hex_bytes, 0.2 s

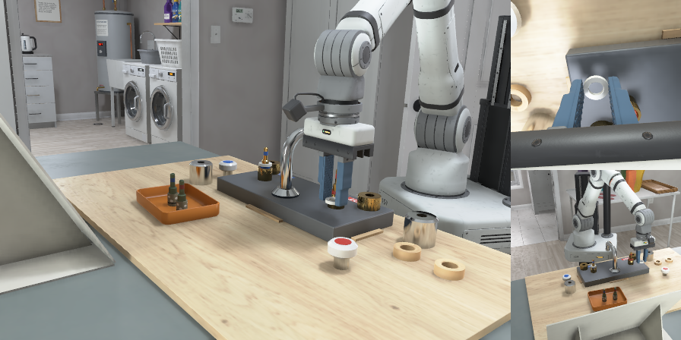R 134 237 749, 1 100 0, -59 0 81, 26. Camera 1117, 1 26 97, 100 -3 0

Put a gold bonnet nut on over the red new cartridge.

78185E603800800800FFF
